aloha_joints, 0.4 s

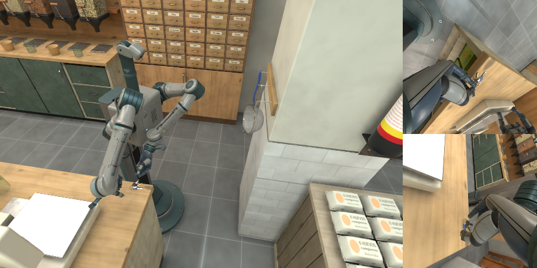R joints 149 -4 -63 122 51 -102 153, 220 -412 1005, 22 27 -94, -90 42 -10, 17, tips 15 22 122, 15 72 123, 6 37 87, -8 32 78, -18 32 70. L joints 117 -5 63 130 5 31 96, 205 -263 946, -3 -100 -1, 1 -1 100, 0, tips 16 -45 119, 25 -54 120, 4 -49 122, -8 -29 67, -17 -31 59. Torso joints 790. Camera 784 -766 1897, -29 67 -68, 91 42 2
[2.044, -0.080, 1.102, 2.271, 0.092, 0.540, 1.682, 0.00, 0.016, -0.045, 0.119, 0.025, -0.054, 0.120, 0.004, -0.049, 0.122, -0.008, -0.029, 0.067, -0.017, -0.031, 0.059, 2.607, -0.069, -1.100, 2.130, 0.887, -1.786, 2.664, 0.18, 0.015, 0.022, 0.122, 0.015, 0.072, 0.123, 0.006, 0.037, 0.087, -0.008, 0.032, 0.078, -0.018, 0.032, 0.070, 0.790]

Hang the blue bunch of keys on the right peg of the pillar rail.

[2.034, -0.052, 1.084, 2.299, 0.060, 0.550, 1.683, 0.33, 0.015, -0.023, 0.121, 0.026, -0.071, 0.123, 0.005, -0.070, 0.124, -0.008, -0.030, 0.073, -0.017, -0.032, 0.067, 2.607, -0.070, -1.099, 2.132, 0.887, -1.783, 2.663, 0.19, 0.015, 0.022, 0.122, 0.015, 0.072, 0.123, 0.006, 0.037, 0.086, -0.008, 0.032, 0.078, -0.018, 0.032, 0.070, 0.791]
